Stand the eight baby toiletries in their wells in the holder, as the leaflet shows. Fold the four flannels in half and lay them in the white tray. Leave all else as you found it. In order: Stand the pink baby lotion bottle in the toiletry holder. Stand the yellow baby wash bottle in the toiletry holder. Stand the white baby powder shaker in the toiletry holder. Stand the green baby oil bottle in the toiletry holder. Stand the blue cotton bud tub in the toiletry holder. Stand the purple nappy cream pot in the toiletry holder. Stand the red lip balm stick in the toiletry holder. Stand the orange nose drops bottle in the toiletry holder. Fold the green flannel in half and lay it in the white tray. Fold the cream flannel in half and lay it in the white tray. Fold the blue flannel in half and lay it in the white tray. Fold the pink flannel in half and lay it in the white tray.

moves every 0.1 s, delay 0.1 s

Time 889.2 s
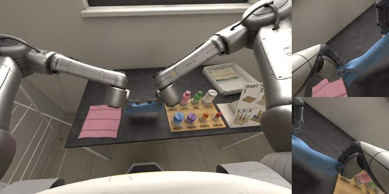C552 R520632342500600499497501600003t518544632i525563635m507564635r489559631e584524333 L473633340500600499503499400005t518455632i524435635m507434635r489439631e397541320 E496552

Rt501513495 Lt500490496
Rt501513495 Lt500490496
Rt501513495 Lt500490496
Rt501513495 L500499499t500490496
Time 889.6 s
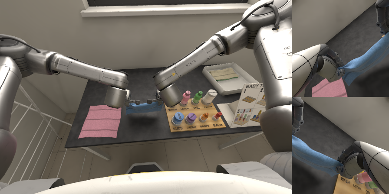C552 R520632342500600499497501600003t518544632i525563635m507564635r489559631e584524333 L473633340500600499503499400005t518455632i524435635m507434635r489439631e397541320 E496552

R500498502t501513495 L500498502t500490496
R500496506t501513495 L500496506t500490496
R500494511500499500500t501513495 L500494511500499500500t500490496
R500492516t501513495 L500492515t500490496
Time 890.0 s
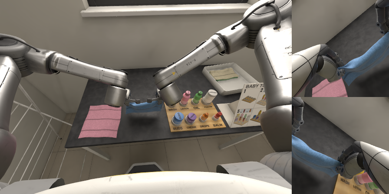C552 R520631345500600499496501600003t518544632i525563635m507564635r489559631e585523333 L473631343500600499504499400005t518455632i524435635m507434635r489439631e397540320 E496552

R500491520499499500500t501513495 L500491518499499500500t500490496
R499490523t501513495 L499490521t500490496
R499489524499499500500t501513495 L499489523499499500500t500490496
R499488524499498500500t501513495 L499488523499499500500t500490496
